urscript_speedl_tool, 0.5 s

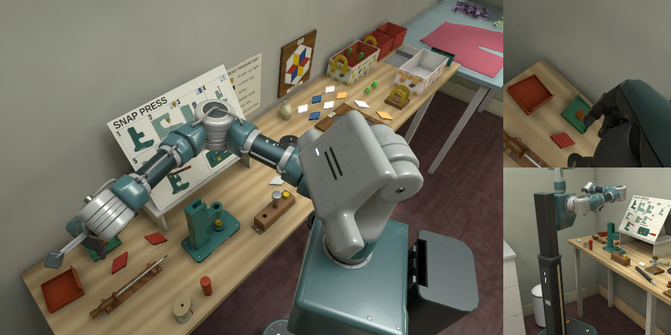R -358 681 353, -4 100 -5, -84 0 54, 22, tips 15 21 125, 15 73 126, 6 43 74, -10 40 66, -21 39 60. Base. Camera 1771, 1 75 67, 100 -1 0

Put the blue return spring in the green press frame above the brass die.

speedl(in_tool([-0.090, 0.108, 0.101, -0.06, -0.60, -0.20]), a=5)
rq_move(190)
set_thumb([0.000, 0.000, 0.000])
set_index([0.000, 0.000, 0.000])
set_middle([0.000, 0.000, 0.000])
set_ring([0.000, 0.000, 0.000])
set_little([0.000, 0.000, 0.000])
set_base([0.000, 0.000, 0.000])
